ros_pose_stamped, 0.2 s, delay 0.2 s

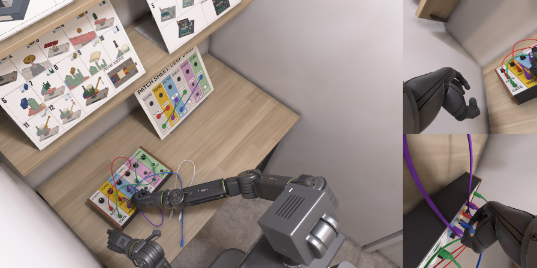R 616 69 889, 94 -7 -32, 6 100 -3, 1, tips 16 29 90, 16 46 92, 6 38 53, -9 36 46, -18 35 42. L 495 244 1006, 33 9 -94, -91 -25 -34, 12, tips 14 -22 90, 14 -57 92, 5 -37 62, -8 -34 55, -18 -33 50. Base. Camera 154 285 2187, 30 -41 -86, -75 -66 6
right_pose: {position: {x: 0.6165, y: 0.0693, z: 0.8894}, orientation: {x: 0.016, y: 0.813, z: -0.031, w: 0.581}}
right_gripper: {position: 0.0008}
right_thumb: {thumb_x: 0.0163, thumb_y: 0.0289, thumb_z: 0.0900}
right_index: {index_x: 0.0155, index_y: 0.0465, index_z: 0.0916}
right_middle: {middle_x: 0.0058, middle_y: 0.0380, middle_z: 0.0527}
right_ring: {ring_x: -0.0087, ring_y: 0.0364, ring_z: 0.0463}
right_little: {little_x: -0.0183, little_y: 0.0355, little_z: 0.0424}
left_pose: {position: {x: 0.4954, y: 0.2444, z: 1.0063}, orientation: {x: -0.783, y: 0.598, z: -0.106, w: 0.136}}
left_gripper: {position: 0.0120}
left_thumb: {thumb_x: 0.0143, thumb_y: -0.0221, thumb_z: 0.0903}
left_index: {index_x: 0.0142, index_y: -0.0567, index_z: 0.0916}
left_middle: {middle_x: 0.0054, middle_y: -0.0366, middle_z: 0.0623}
left_ring: {ring_x: -0.0081, ring_y: -0.0338, ring_z: 0.0553}
left_little: {little_x: -0.0182, little_y: -0.0329, little_z: 0.0503}
base: {forward: 0.0000, left: 0.0000, turn_left: 0.000}

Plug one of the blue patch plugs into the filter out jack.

right_pose: {position: {x: 0.6197, y: 0.0703, z: 0.8949}, orientation: {x: 0.016, y: 0.813, z: -0.030, w: 0.582}}
right_gripper: {position: 0.0000}
right_thumb: {thumb_x: 0.0179, thumb_y: 0.0368, thumb_z: 0.0870}
right_index: {index_x: 0.0176, index_y: 0.0385, index_z: 0.0866}
right_middle: {middle_x: 0.0058, middle_y: 0.0380, middle_z: 0.0517}
right_ring: {ring_x: -0.0087, ring_y: 0.0364, ring_z: 0.0462}
right_little: {little_x: -0.0179, little_y: 0.0355, little_z: 0.0426}
left_pose: {position: {x: 0.4953, y: 0.2444, z: 1.0064}, orientation: {x: -0.782, y: 0.598, z: -0.106, w: 0.136}}
left_thumb: {thumb_x: 0.0135, thumb_y: -0.0217, thumb_z: 0.0905}
left_index: {index_x: 0.0143, index_y: -0.0570, index_z: 0.0917}
left_middle: {middle_x: 0.0055, middle_y: -0.0366, middle_z: 0.0621}
left_ring: {ring_x: -0.0081, ring_y: -0.0337, ring_z: 0.0553}
left_little: {little_x: -0.0180, little_y: -0.0329, little_z: 0.0500}
base: {forward: 0.0001, left: -0.0001, turn_left: 0.000}
